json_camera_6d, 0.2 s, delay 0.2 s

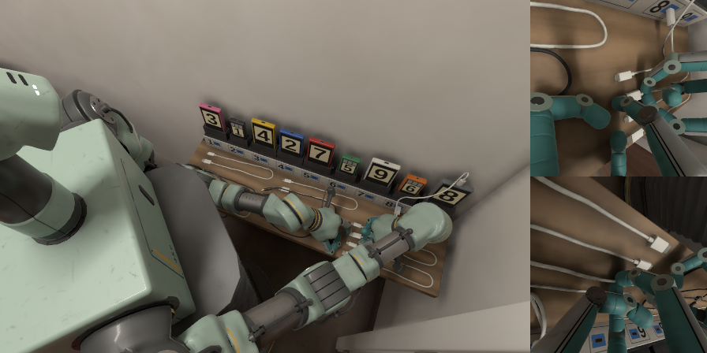R 285 175 904, -30 31 90, -86 -49 -11, 12, tips 0 29 102, 7 0 141, -6 0 140. L 233 159 916, 72 30 63, 70 -37 -61, 10, tips 0 -1 146, 16 -10 108, -17 -10 108. Base. Camera 1705, -5 -48 -88
{"right": {"position": [0.285, 0.175, 0.904], "rotation": [-0.409, 0.812, -0.417, -0.863, -0.492, -0.112], "gripper": 0.012, "thumb": [0.000, 0.029, 0.102], "index": [0.007, 0.000, 0.141], "middle": [-0.006, 0.000, 0.140]}, "left": {"position": [0.233, 0.159, 0.916], "rotation": [-0.050, -0.878, 0.476, 0.696, -0.372, -0.614], "gripper": 0.010, "thumb": [0.000, -0.001, 0.146], "index": [0.016, -0.010, 0.108], "middle": [-0.017, -0.010, 0.108]}, "base": [0.000, 0.000, 0.000]}

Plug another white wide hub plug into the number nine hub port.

{"right": {"position": [0.286, 0.176, 0.904], "rotation": [-0.408, 0.812, -0.417, -0.863, -0.492, -0.113], "gripper": 0.000, "thumb": [0.000, 0.028, 0.100], "index": [-0.003, -0.001, 0.136], "middle": [0.003, 0.000, 0.135]}, "left": {"position": [0.234, 0.160, 0.916], "rotation": [-0.050, -0.879, 0.475, 0.696, -0.372, -0.614], "gripper": 0.010, "thumb": [0.000, 0.000, 0.146], "index": [0.016, -0.010, 0.109], "middle": [-0.016, -0.010, 0.108]}, "base": [0.000, 0.000, 0.000]}
